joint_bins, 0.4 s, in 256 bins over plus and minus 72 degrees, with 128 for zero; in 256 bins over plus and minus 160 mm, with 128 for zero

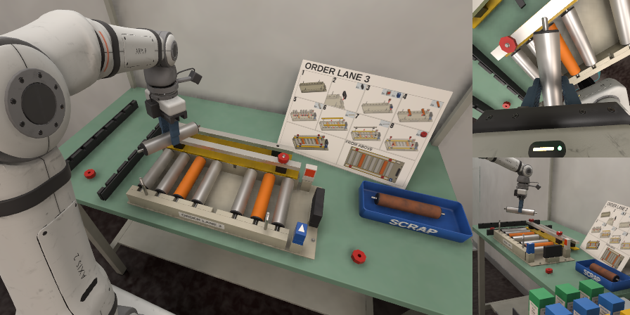R joints -14 10 101 1 74 39, 491 112 175, -9 0 -100, -43 -90 4, 35. Torso joints 387. Base. Camera 68 -235 616, 66 25 -71, 36 -93 1

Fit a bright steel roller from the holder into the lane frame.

148 124 134 127 129 83 1 128 128 128 128
